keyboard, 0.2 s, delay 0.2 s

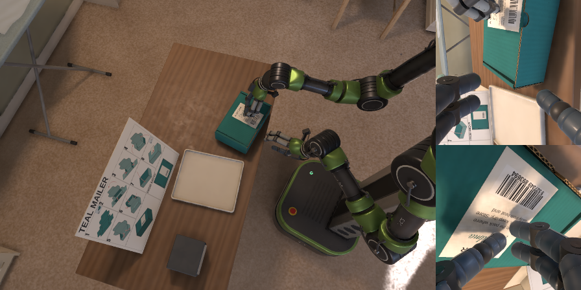R 109 1100 590, -37 82 -43, 23 -36 -90, 3, tips 0 -11 146, 12 10 146, -12 9 147. L 195 1057 434, -73 53 43, 45 85 -27, 53, tips 0 36 146, 12 -34 147, -12 -34 146. Base. Camera 1197, -1 93 37, 100 1 0

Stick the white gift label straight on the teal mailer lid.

R> r2
